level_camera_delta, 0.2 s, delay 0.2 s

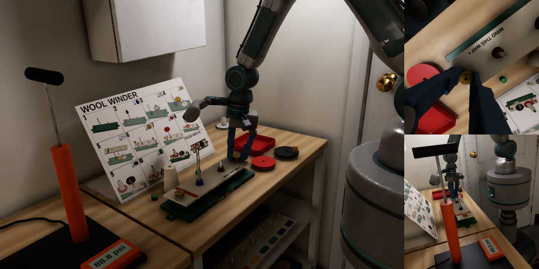R 71 454 946, -13 99 1, -99 -13 5, 23. Base. Camera 517, -2 37 93, 100 6 0

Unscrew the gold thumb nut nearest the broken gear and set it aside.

R504500491500395499486 B500500500
